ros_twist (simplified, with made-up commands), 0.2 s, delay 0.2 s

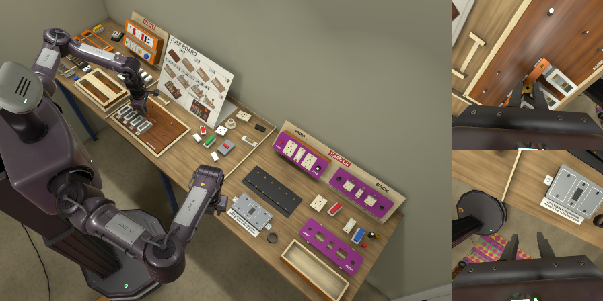R 424 -338 132, 0 1 -100, 71 -71 0, 37. L 437 313 59, 0 0 -100, -66 -75 0, 20. Base. Camera 215 -730 1270, 30 44 -85, 83 -56 0

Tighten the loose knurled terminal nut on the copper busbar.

right_twist: {linear: {x: 0.000, y: 0.000, z: 0.000}, angular: {x: 0.00, y: 0.00, z: 0.00}}
right_gripper: {position: 0.037}
left_twist: {linear: {x: 0.000, y: 0.000, z: -0.002}, angular: {x: 0.00, y: 0.00, z: 0.26}}
left_gripper: {position: 0.000}
cmd_vel: {linear: {x: 0.000, y: 0.000}, angular: {z: 0.00}}
